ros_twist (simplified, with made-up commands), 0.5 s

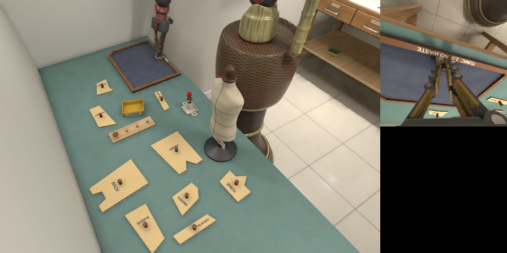R 375 -412 43, 29 18 -94, -43 90 3, 12. Base. Camera 783 824 852, -29 -59 -75, -89 45 -1

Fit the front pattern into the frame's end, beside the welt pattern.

twist: {linear: {x: 0.000, y: 0.001, z: 0.006}, angular: {x: 0.00, y: 0.00, z: 0.00}}
gripper: {position: 0.024}
cmd_vel: {linear: {x: 0.000, y: 0.000}, angular: {z: 0.000}}
